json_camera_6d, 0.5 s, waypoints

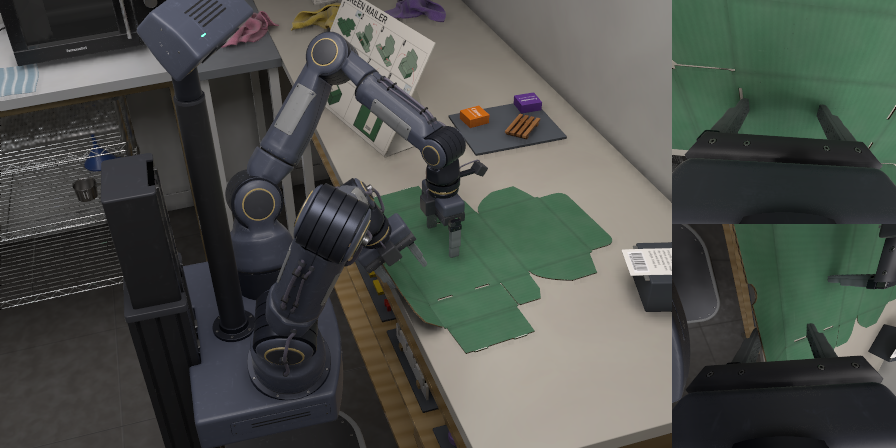R 137 92 1616, 50 59 64, 80 -59 -9, 64. L 227 27 1752, 7 79 61, 33 55 -76, 99. Base. Camera 1109, -7 -79 -60
{"right": {"position": [0.137, 0.092, 1.616], "rotation": [-0.326, -0.553, 0.767, 0.802, -0.591, -0.086], "gripper": 0.064}, "left": {"position": [0.227, 0.027, 1.752], "rotation": [0.940, -0.259, 0.224, 0.334, 0.552, -0.764], "gripper": 0.099}, "base": [0.000, 0.000, 0.000]}

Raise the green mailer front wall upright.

{"right": {"position": [0.154, 0.088, 1.621], "rotation": [-0.327, -0.556, 0.764, 0.923, -0.361, 0.132], "gripper": 0.014}, "left": {"position": [0.225, 0.036, 1.759], "rotation": [0.945, -0.242, 0.222, 0.322, 0.553, -0.768], "gripper": 0.100}, "base": [0.000, 0.000, 0.000]}
